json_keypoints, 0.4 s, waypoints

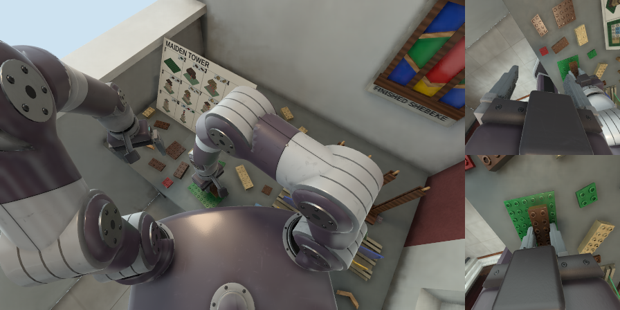R 285 60 38, 0 1 -100, 67 -74 -1, 30. L 325 234 223, 0 -1 -100, 17 -98 1, 94. Base. Camera 6 -2 784, 47 -3 -88, -6 -100 0
{"right": {"points": [285.6, 58.4, 158.3, 268.6, 78.3, 38.5, 302.3, 40.8, 38.1]}, "left": {"points": [324.8, 235.4, 342.6, 334.6, 178.3, 223.0, 314.9, 290.6, 222.2]}, "base": [0.0, 0.0, 0.000]}

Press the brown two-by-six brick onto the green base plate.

{"right": {"points": [286.1, 57.7, 150.2, 279.5, 65.9, 30.3, 292.9, 51.0, 30.2]}, "left": {"points": [325.0, 234.8, 342.6, 334.8, 178.0, 222.9, 315.1, 290.3, 222.3]}}
